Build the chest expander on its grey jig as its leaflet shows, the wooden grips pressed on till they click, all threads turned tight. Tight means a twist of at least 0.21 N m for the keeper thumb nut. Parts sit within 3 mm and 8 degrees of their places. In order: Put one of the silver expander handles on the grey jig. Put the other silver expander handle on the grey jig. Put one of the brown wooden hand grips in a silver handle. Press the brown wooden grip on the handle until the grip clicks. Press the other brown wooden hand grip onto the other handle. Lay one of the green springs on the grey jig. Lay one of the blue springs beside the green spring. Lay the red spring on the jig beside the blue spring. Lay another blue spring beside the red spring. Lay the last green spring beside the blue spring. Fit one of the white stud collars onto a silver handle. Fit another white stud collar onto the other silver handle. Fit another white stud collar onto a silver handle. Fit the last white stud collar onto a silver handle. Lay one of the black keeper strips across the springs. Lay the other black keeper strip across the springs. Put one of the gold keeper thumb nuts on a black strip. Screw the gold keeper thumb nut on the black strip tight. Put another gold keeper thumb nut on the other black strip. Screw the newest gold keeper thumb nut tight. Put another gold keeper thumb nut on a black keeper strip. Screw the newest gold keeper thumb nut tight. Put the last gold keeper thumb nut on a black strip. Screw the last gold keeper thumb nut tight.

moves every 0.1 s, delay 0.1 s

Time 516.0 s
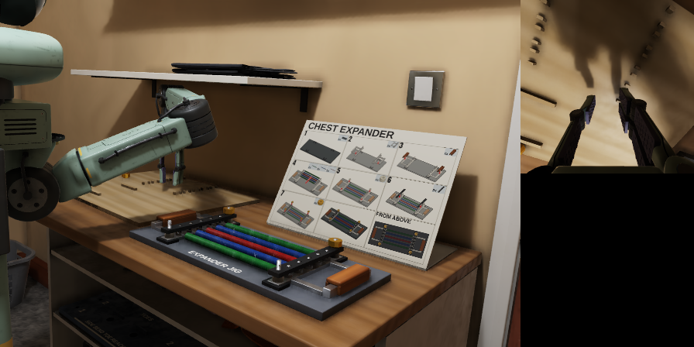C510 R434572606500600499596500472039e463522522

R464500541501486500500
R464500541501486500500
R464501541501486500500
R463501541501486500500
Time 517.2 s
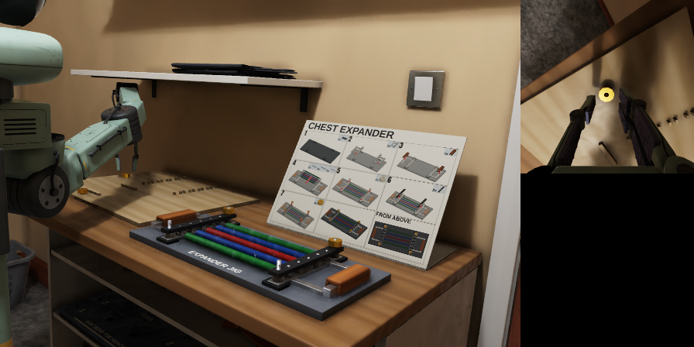C510 R389572651500600499595501531039e410530566

hold
hold
hold
hold
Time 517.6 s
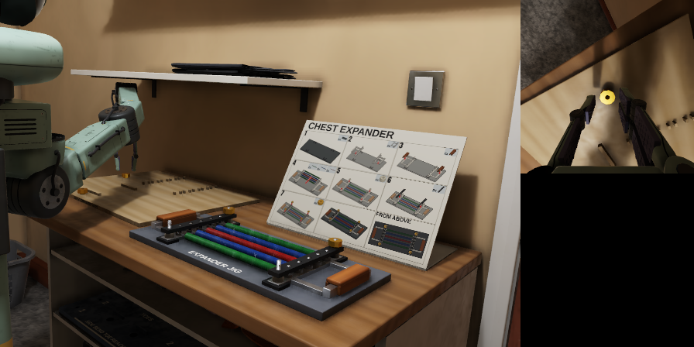C510 R389572652500600499595500532039e409530566

R500500501
hold
hold
hold
R501507500
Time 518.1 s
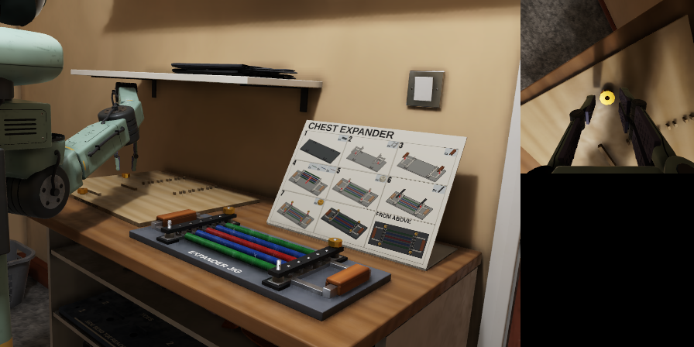C510 R389572652500600499595501532039e409530566

R501514499501500499500
R501514499
R500509500500500500500
R500504500
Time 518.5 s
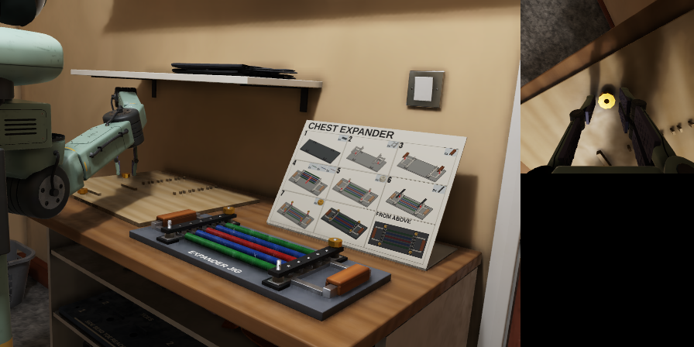C510 R389577652501600500595499532039e412532566

hold
R500500500
R500500500500500500477
hold
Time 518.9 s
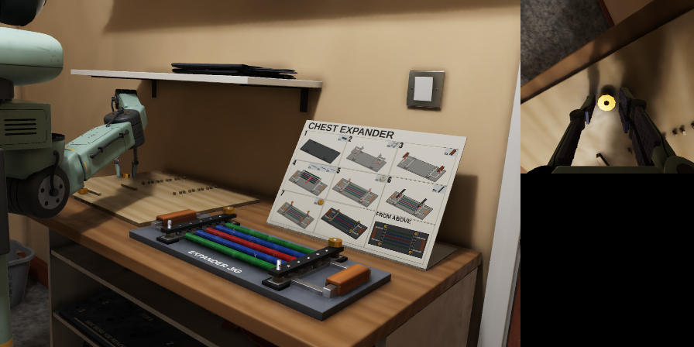C510 R389578652500600500595500532039e412532566

R500500500
hold
hold
hold
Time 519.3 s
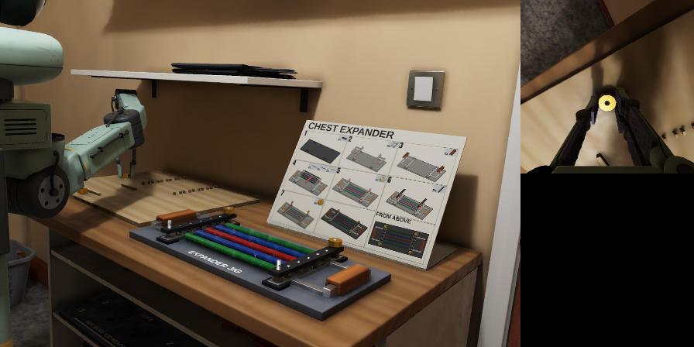C510 R389578652500600500595500532026e412532566

R500499499500499500500
R502495494500496500500
R505491486500492500500
R510489473500487500500
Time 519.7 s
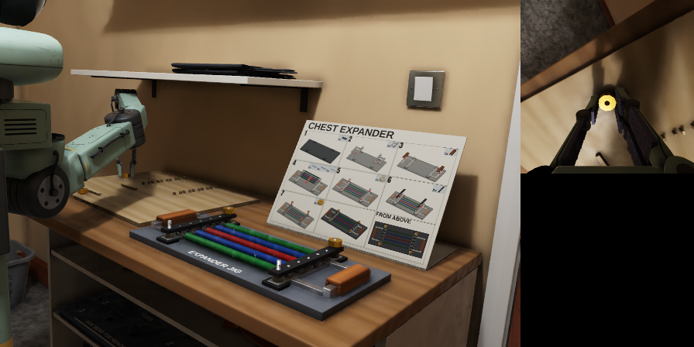C510 R389577651501600500594499535026e414532565

R515491461500483501500
R518493453499481501500
R518495449499481501500
R518497447499480500500e544491461
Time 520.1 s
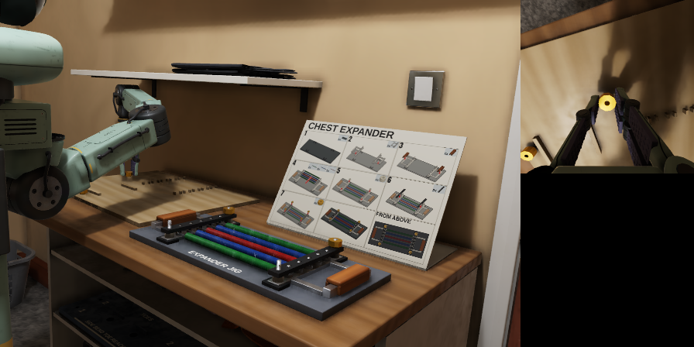C510 R396573636500600501583499555025e434527555

R519498447499480500500
R519498449498481500500
R520499447498481500500
R519499448499481501500
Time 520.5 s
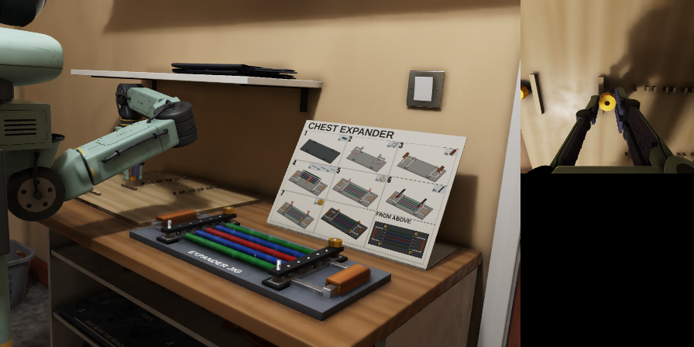C510 R404572613501600501563498577025e453525538

R519498447499480501500
R519498447498480500500
R518498449498481500500
R519497449499481500500
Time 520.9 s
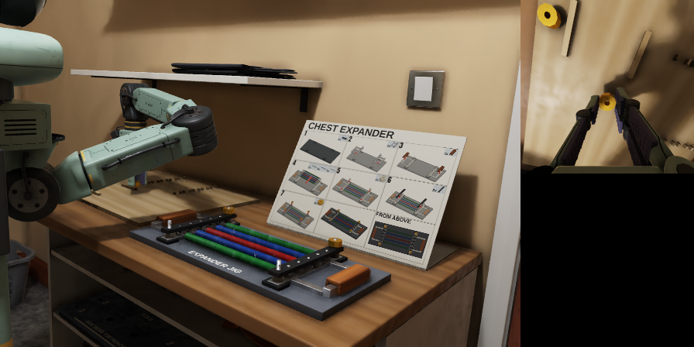C510 R414572591500600501539499592025e467526519

R520495447499481500500e516503448
R519494447499481500500e511498444
R519494448499481500500e507501445
R519495449499481500500e502499442
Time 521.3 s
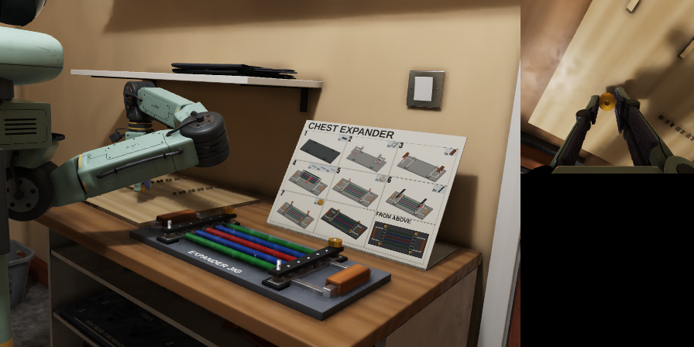C510 R423570568500600501511499599025e475528496

R519494448499480500500e496493436
R519493447499480500500e491495435
R519493447499480501500e486498435
R519493448499481501500e481500436
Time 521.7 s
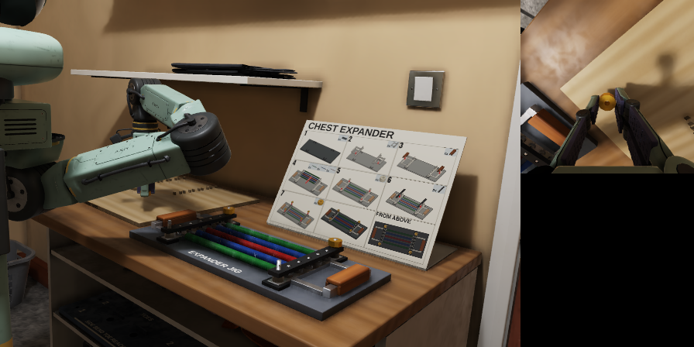C510 R432567546501600501482499598025e475527469

R520493448499480500500e473497434
R519494448499480500500e465495435
R519494448499481500500e459496438
R519493448499481500500e455498443
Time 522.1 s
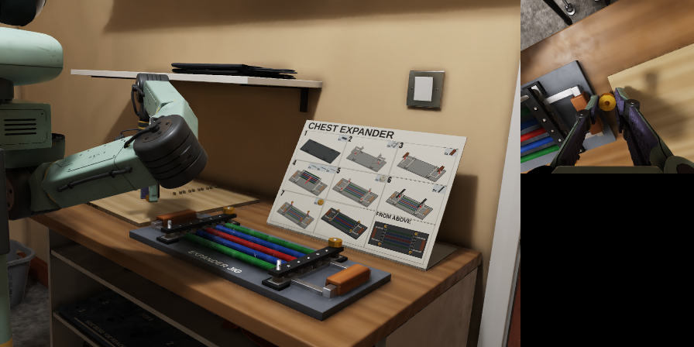C510 R441565524500600501454499589025e465527439

R519493449499481500500e451498448
R518494451499480500500e449497455
R517495456499481500500e459504466
R513496467500485500500e469504477
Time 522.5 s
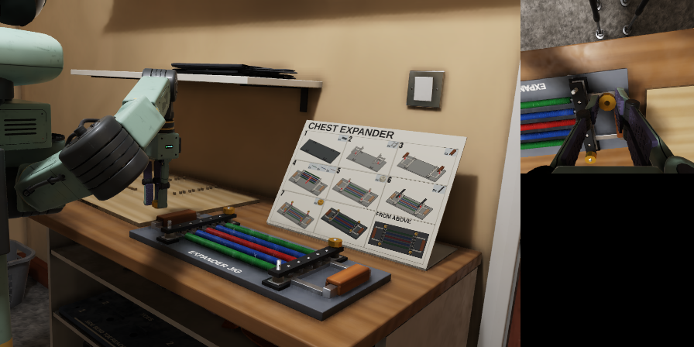C510 R449562503500600500431499572025e445527416

R508497480500489500500e478499486
R504498490499494499500e488496494
Re497498499
hold
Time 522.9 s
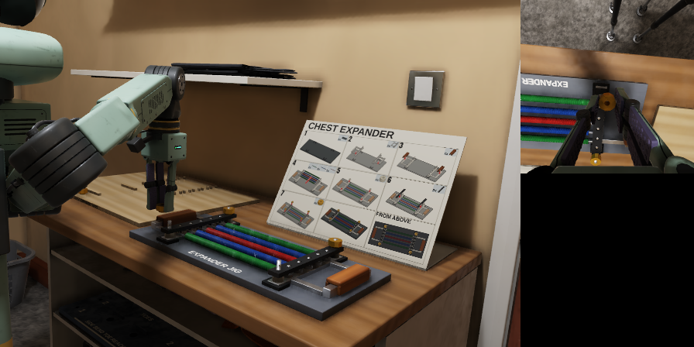C510 R453561493500600500420500560025e435527408

hold
R504501500500492501500
R507503499500485500500
R508505499500484500500e510513502
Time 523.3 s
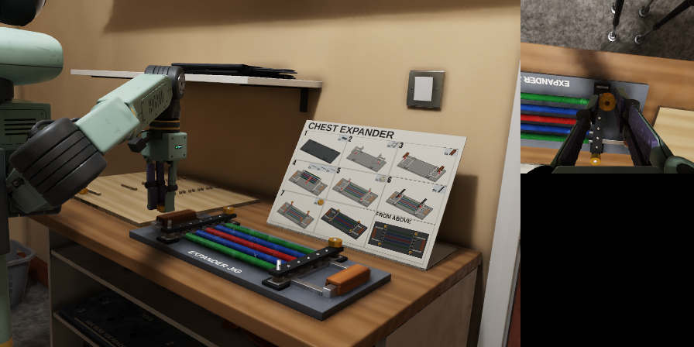C510 R454561493500600500417500556025e436528409

R506504499499486500500e508509502
R504504500500490500500e506509501
R503505500500494499500e504507501
R503507499500497500500e502506500
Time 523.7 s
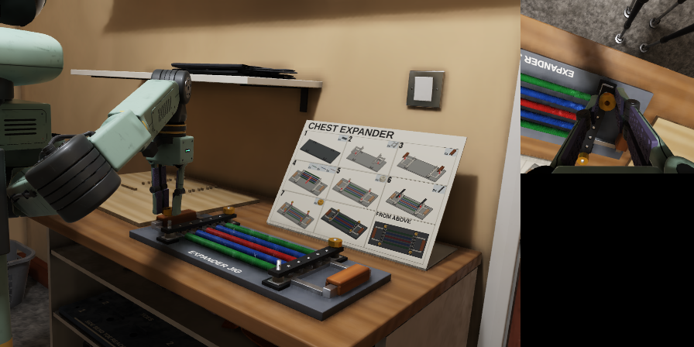C510 R457564493500600500407500537025e440534410

R503508500
R501505502500500500500
R498502503
R496502501
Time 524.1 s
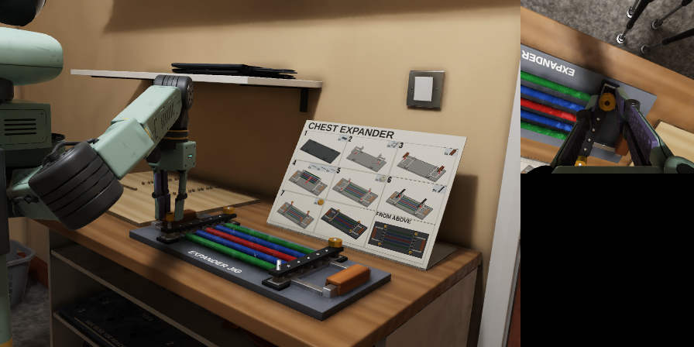C510 R458566493500600499406500535026e441535410

R496502498
R499502496
R502503497
R501505500
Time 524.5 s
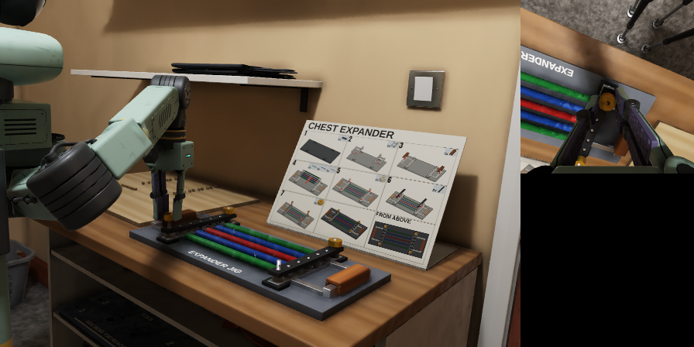C510 R457566492500600500406500535026e440536409

R500507501
R500507501
R500507501500504500500
R500504500500523500500e489487496
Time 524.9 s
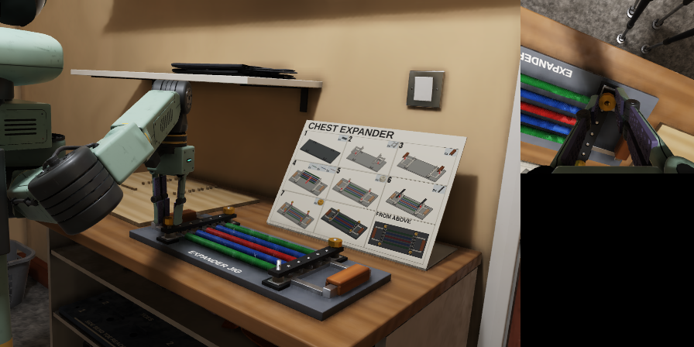C510 R457569492500600499407500536025e441537409

R500502500500544499500e479472495
R500502500500554499500
R499502500500557499500e474465499
R499502500500556500500e481474500
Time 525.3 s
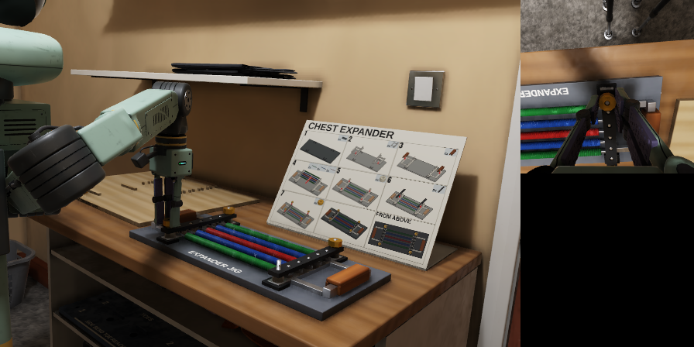C510 R457569492500600500438500579025e434528408

R499502500500557500500e493491500
R499502501500556500500e498498499
R499502501500557499500e498498500
R499502501500557499500e500500500
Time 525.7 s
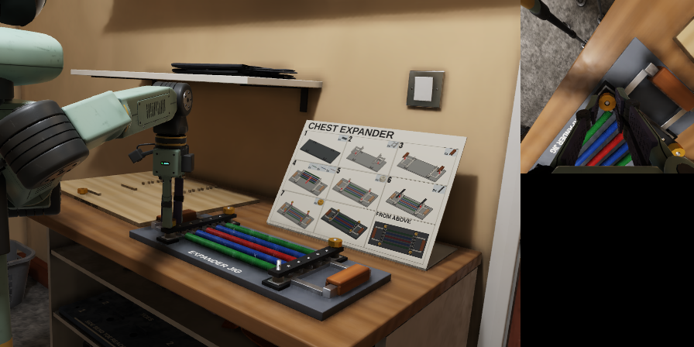C510 R457569492500600500516500599025e430521408

R499502501501556500500e502505499
R499502501501555500500e502504499
R499502501501556500500e499499500
R500502501501556499500e500501500
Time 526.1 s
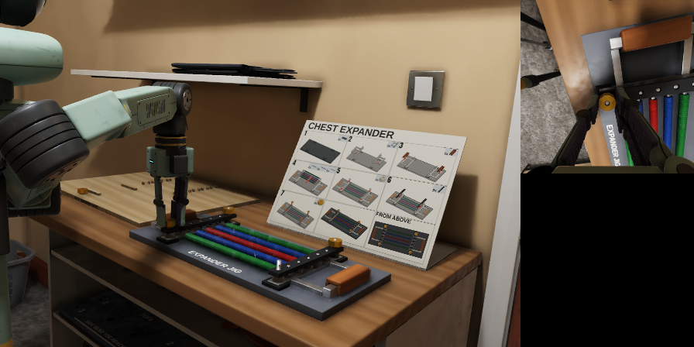C510 R457569493500600499585500553025e430521408

R500502502501557499500e501502500
R500502502501556499500e501502500
R500502502500557499500e502501500
R500502502500555499500e504504500
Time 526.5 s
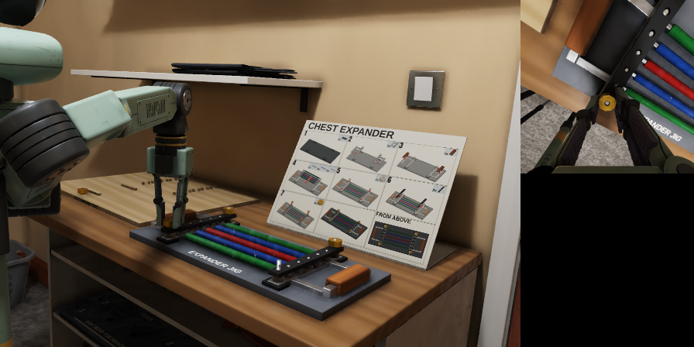C510 R457569493500600499596499473026e430521408

R500502502501557499500e501501501
R500502501501557499500e498498500
R500502501501556499500e499500500
R501502501501557500500e500501500
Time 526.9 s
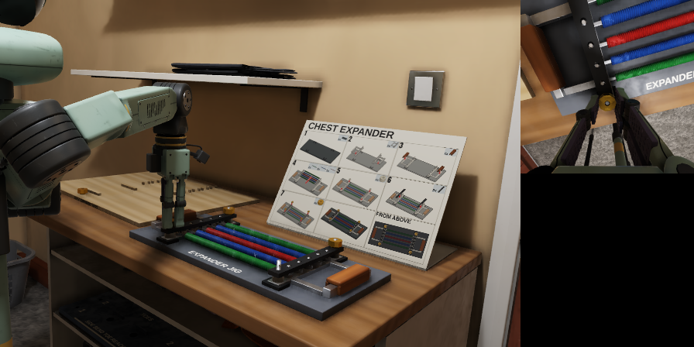C510 R457569493501600499545499411026e430521408

R501502501501557500500e498498500
R501502501501557499500e500501500
R501502501501556499500e502504500
R501502501501557499500e502505499
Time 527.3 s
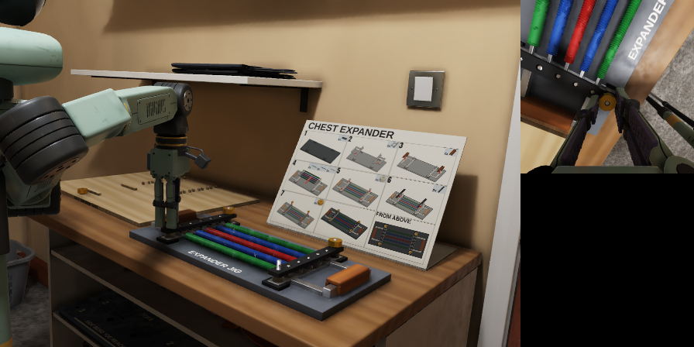C510 R457569492500600499464499407025e430521408

R500502501501557499500e500502500
R500502501501556499500e497498500
R500502500500553499500e497498499
R501502500500534499500
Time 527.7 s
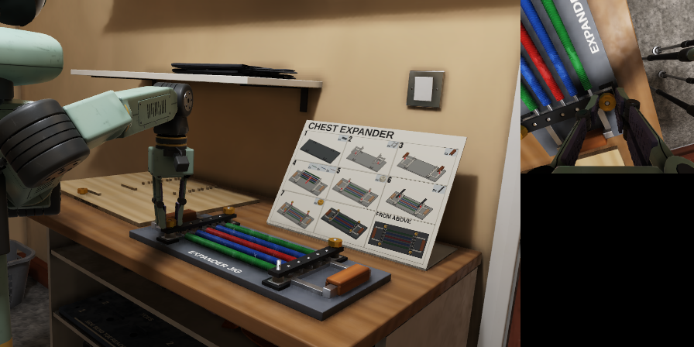C510 R457569492500600499407499464026e430521408

R501502500500513500500
Re501503499
hold
hold
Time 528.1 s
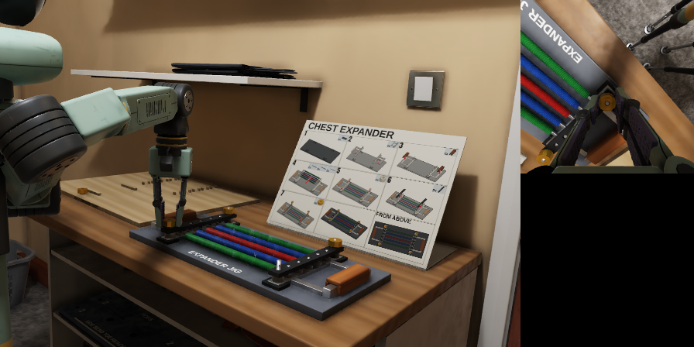C510 R457569492500600499400499494025e429520408

R500502501500477500510
R501502501500454500500e513519497
R501502501500445500500e512517499
R500500500500445500500e506508500
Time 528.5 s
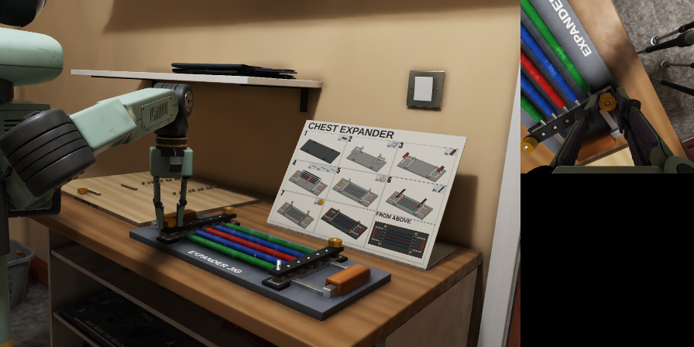C510 R457570493500600499408499461030e433525408

R500499500500444500500e502503500
R500499501500444500500e502502500
R499500501500445500500e502502501
R500500500500446500500e499500500
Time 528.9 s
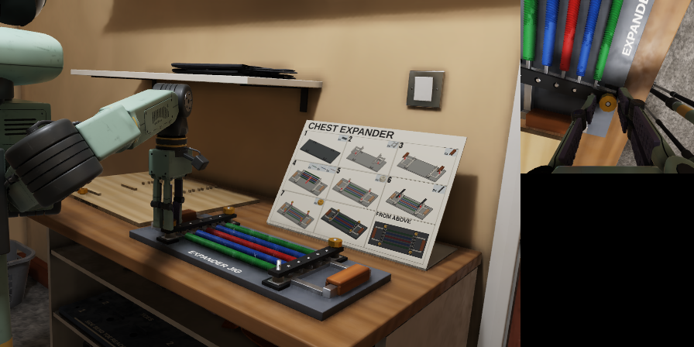C510 R457570493501600499476499403036e435528408

R500500500500445501500e499499500
R499500500500444501500e501501501
R499500500500444500500e502503501
R500500500500445500500e501502500
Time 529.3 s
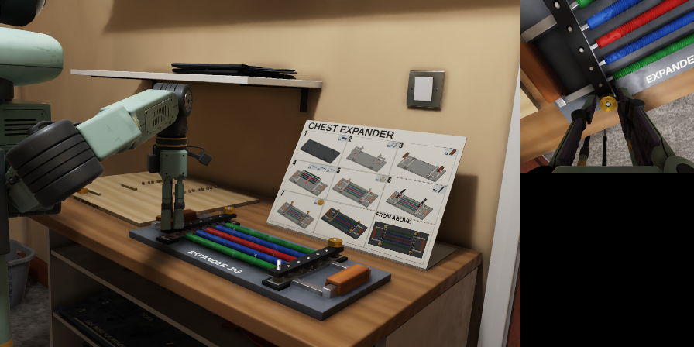C510 R457570493500600499556499417036e435528408

R500500500500445500500e499499500
R499500500500445500500e496495500
R499499500500446500500e498498500
R500500500500444500500e501502500
